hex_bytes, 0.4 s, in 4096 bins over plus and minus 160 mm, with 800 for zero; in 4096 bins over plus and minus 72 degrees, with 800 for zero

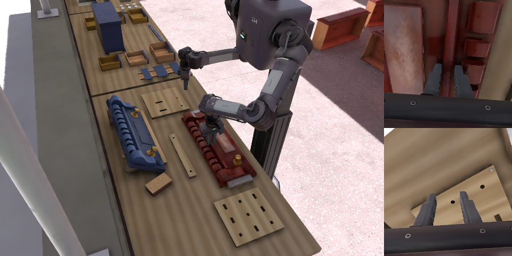R -25 1033 1476, 0 100 0, -7 0 -100, 37. L 106 1093 1077, 0 100 0, -93 0 -37, 20. Base. Camera 1137, 1 68 73, 100 -1 0

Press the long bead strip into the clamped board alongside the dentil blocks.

800800800800800800AA37FF7FB628800800800D1C800800800
